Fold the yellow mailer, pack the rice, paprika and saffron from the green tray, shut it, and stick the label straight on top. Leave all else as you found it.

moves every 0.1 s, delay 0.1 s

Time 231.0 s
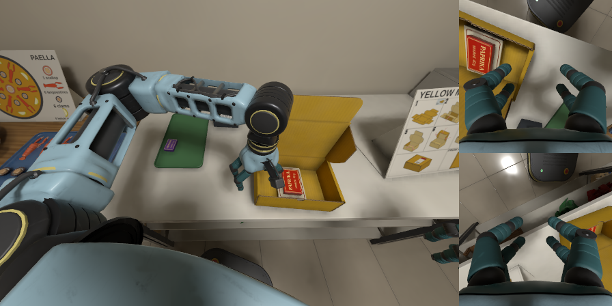C551 R600585260477597509409476534036t519474631i519526631m481526631r481474631e610555182 L509592305501600501405501468073t518545631i519456631m481455631r481544631e438543327 E520552

L439502513496477505500
L443504523497477504500
L447505534498476503500
L448506541500476502500e449503475
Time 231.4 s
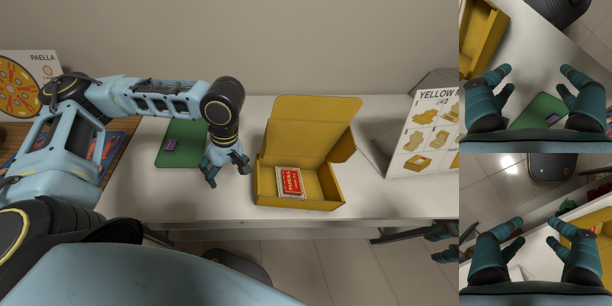C551 R600585260477597509409476534036t519474631i519526631m481526631r481474631e610555182 L487593312498600497419496441073t518545631i519456631m481455631r481544631e412546321 E520552

L449506544501476501500
L449506545502476501500
L449507546502476500500
L449507547502476500500
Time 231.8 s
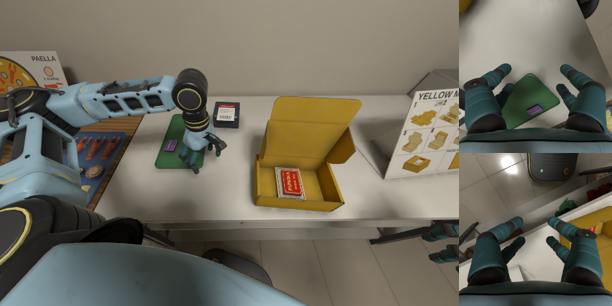C551 R600586260477597509409476534036t519474631i519526631m481526631r481474631e610555182 L472596326499600497436497423073t518545631i519456631m481455631r481544631e400548314 E520552

L449507547502476500500
L449506546502476501500
L449506546502476501500
L450507546502476501500
